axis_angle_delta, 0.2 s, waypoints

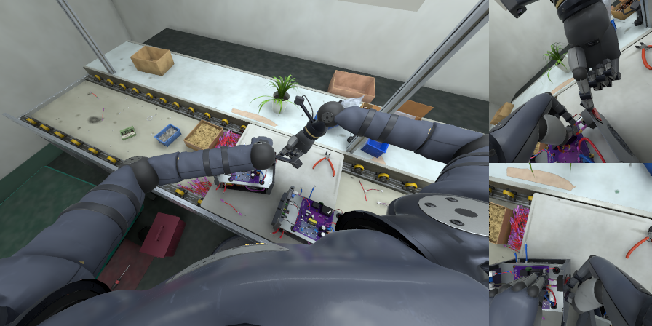R 413 -222 204, -30 80 -52, 43 -38 -82, 0, tips 14 38 123, 18 49 125, 6 44 68, -10 41 61, -21 40 55. L 439 -165 183, 11 3 -99, -89 45 -8, 0, tips 14 -40 124, 16 -54 126, 6 -45 63, -10 -42 56, -22 -42 51. Base. Head -13 60. Camera 115 -15 730, 49 -11 -86, -23 -97 0

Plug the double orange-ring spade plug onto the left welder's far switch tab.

right position: 0.0 0.0 0.0; thumb: 0.0 0.3 -0.1; index: 0.0 0.2 0.0; middle: 0.0 0.0 0.0; ring: 0.0 0.0 0.0; little: 0.0 0.0 0.0
left position: -0.1 0.0 0.0; rotation: 0.37 0.82 -0.44 0.2; gripper: 0.0; thumb: 0.2 -1.3 -0.4; index: 0.2 1.3 -0.5; middle: 0.0 0.0 0.0; ring: 0.0 0.0 0.0; little: 0.1 0.1 0.0
base: 0.0 0.0 0.0
